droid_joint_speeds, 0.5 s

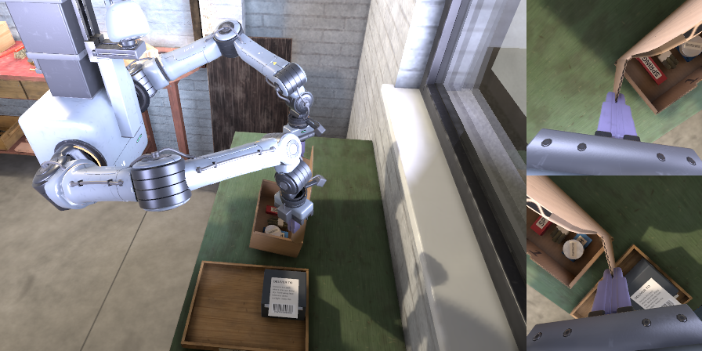R joints 116 22 -120 80 -68 28 -84, 590 -150 195, 5 11 -99, 79 -61 -2, 2. L joints 114 25 -115 80 -72 24 -85, 588 163 192, 6 -11 -99, -77 -63 2, 2. Torso joints 558. Base. Camera 586 -842 1000, -9 74 -67, 99 11 0

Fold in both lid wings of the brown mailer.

[-0.12, -0.19, 0.13, -0.28, -0.16, -0.13, 0.91, 1.00, -0.03, -0.29, -0.03, -0.28, -0.04, -0.03, 1.01, 1.00, 0.002, 0.000, 0.000, 0.000]
